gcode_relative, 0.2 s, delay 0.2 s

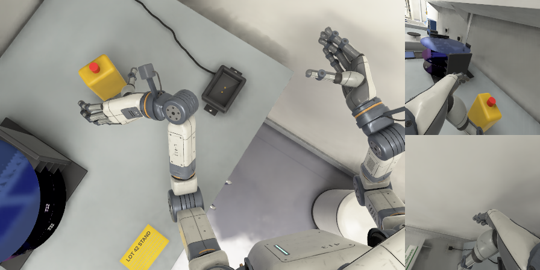R 469 -120 336, 65 76 3, 74 -61 -29, 96, tips 15 -12 123, 21 106 124, 4 106 125, -13 107 122, -28 104 102. L 534 344 200, 73 32 -60, 40 -92 0, 96, tips 15 27 114, 21 -119 115, 4 -122 115, -13 -124 110, -29 -118 91. Camera 259 183 1018, 14 -4 -99, -21 -98 1

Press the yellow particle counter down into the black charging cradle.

T2 G91 G1 X10.2 Y4.8 Z-8.8
T2 M100 (thumb) 0.1 -3.1 2.7
T2 M100 (index) 0.0 1.0 2.2
T2 M100 (middle) 0.0 2.4 2.8
T2 M100 (ring) 0.1 5.0 4.0
T2 M100 (little) 1.1 5.4 5.0
